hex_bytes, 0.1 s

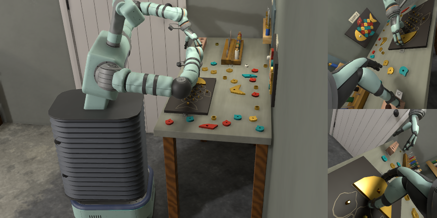R 110 870 1806, 0 100 1, 22 -1 97, 64, tips 13 2 105, 18 78 106, 4 79 105. L 110 793 2033, 0 100 0, -73 0 68, 81, tips 13 10 103, 18 -89 104, 3 -90 105. Base. Camera 897, -3 50 87, 100 6 0

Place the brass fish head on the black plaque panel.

8017FC7DE8008008002E9800800800800800800800800800800800800800800800000800800800800800800800800800800800800
